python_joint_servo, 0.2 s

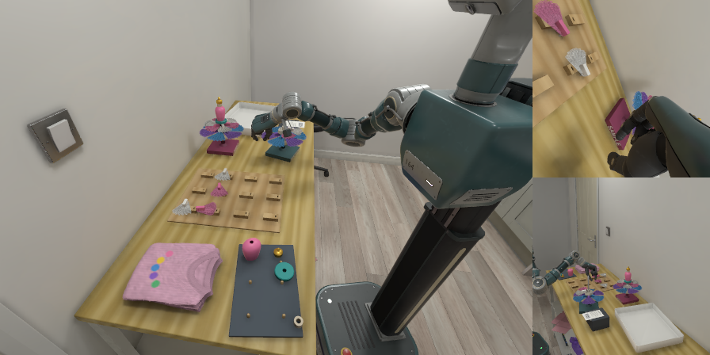R joints -8 49 23 120 25 -83 -2, 438 -483 151, -2 -49 -87, 100 -6 2, 9, tips 15 30 124, 16 63 125, 7 43 73, -9 39 64, -22 39 59. Torso joints 705. Base. Camera 526 435 634, -10 -79 -60, -99 11 2
arm.servo_j([-0.140, 0.862, 0.394, 2.100, 0.435, -1.447, -0.031])
arm.gripper.move(0.009)
arm.move_thumb(0.015, 0.030, 0.124)
arm.move_index(0.016, 0.063, 0.125)
arm.move_middle(0.007, 0.043, 0.073)
arm.move_ring(-0.009, 0.039, 0.064)
arm.move_little(-0.022, 0.039, 0.059)
torso.move(0.705)
base.move(0.000, 0.000, 0.000)

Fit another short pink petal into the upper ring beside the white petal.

arm.servo_j([0.088, 0.841, 0.114, 2.030, 0.328, -1.480, 0.059])
arm.gripper.move(0.008)
arm.move_middle(0.007, 0.043, 0.074)
arm.move_ring(-0.010, 0.039, 0.064)
arm.move_little(-0.021, 0.039, 0.059)
